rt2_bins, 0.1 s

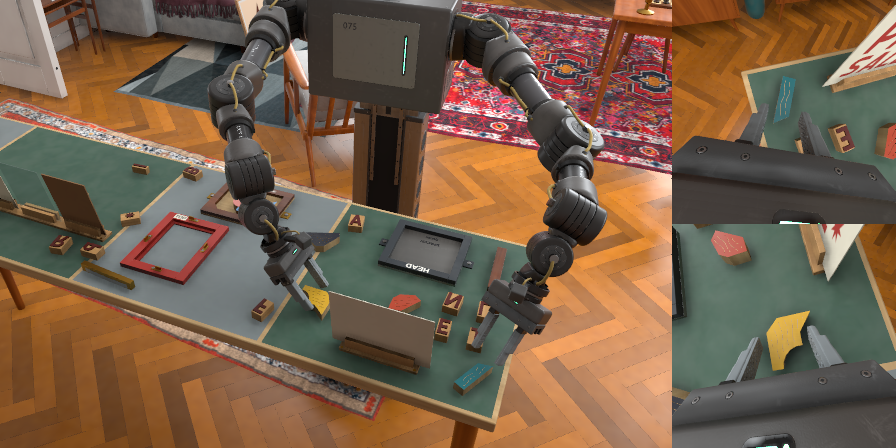R 675 34 28, 6 58 -81, 99 -10 0, 64. L 744 403 62, 50 -31 -81, -53 -85 0, 43. Base. Camera 1553 367 959, -74 -24 -62, -31 95 0

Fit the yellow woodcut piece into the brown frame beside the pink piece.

0 128 128 128 128 128 128 163 128 128 128 128 128 128 155 128 128 128
